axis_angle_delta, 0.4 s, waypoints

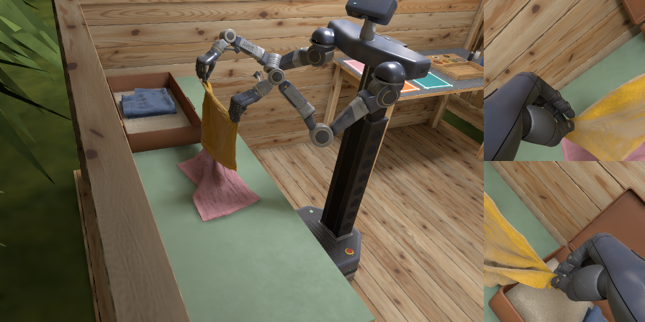R 570 -446 322, 24 9 -97, 91 32 26, 0, tips 21 42 125, 23 55 127, 5 40 122, -13 47 122, -27 49 109. L 606 -62 321, 25 -2 -97, -96 10 -26, 0, tips 13 -38 124, 21 -52 126, 3 -52 127, -12 -47 122, -28 -49 109. Base. Camera 1357 1246 1165, -43 -70 -58, -88 47 9

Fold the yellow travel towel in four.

right position: 0.7 -1.7 -0.1; rotation: -0.09 0.00 -1.00 0.2; thumb: 0.2 4.4 -2.9; index: -0.5 -3.3 -1.7; middle: 0.1 -0.6 -0.4; ring: 0.0 0.1 0.0; little: 0.0 0.1 0.0
left position: 0.9 -1.7 0.1; rotation: -0.61 0.34 -0.71 0.1; thumb: 0.9 -4.4 -2.7; index: -0.2 2.4 -1.3; middle: 0.2 1.7 -0.9; ring: 0.0 0.1 0.0; little: 0.0 -0.1 0.0
base: -0.9 1.2 0.3
